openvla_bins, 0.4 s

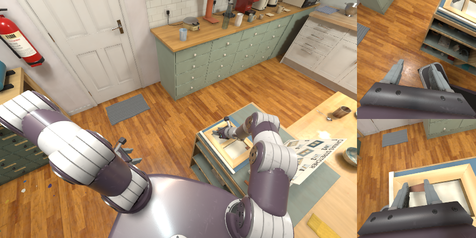R 270 83 993, -33 0 94, 86 -42 30, 39. L -230 192 741, 39 14 91, 73 56 -40, 66. Base. Camera 925, 0 -59 -81

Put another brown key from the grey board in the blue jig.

130 130 129 128 127 129 0 128 128 128 128 128 128 178 128 128 128
